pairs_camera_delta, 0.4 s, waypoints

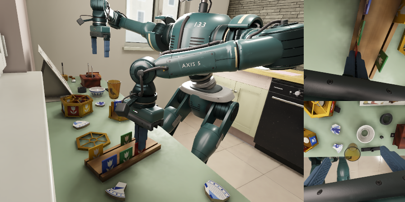R -246 -229 884, -8 94 34, -67 -30 68, 110. L -32 121 518, -7 94 34, -72 -29 63, 2. Base. Camera 339, 8 -94 -34

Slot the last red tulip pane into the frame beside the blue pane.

R: position x=+0 y=+0 z=+0 | L: position x=-2 y=-57 z=-7 rotation rx=+0.5 ry=-6.5 rz=-2.2 grip=-2 | base forward=+0 left=+0 turn_left=+0.0
